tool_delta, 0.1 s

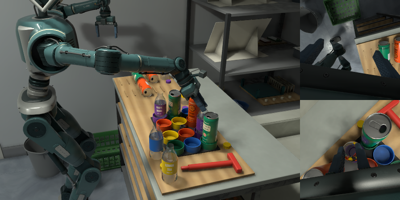R 213 600 1082, 56 82 -16, -29 1 -96, 24. L -282 503 1858, 0 100 0, 97 0 -25, 110. Base. Camera 763, -1 46 89, 100 2 0

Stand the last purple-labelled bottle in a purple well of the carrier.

R499500501500500500512 L500500500
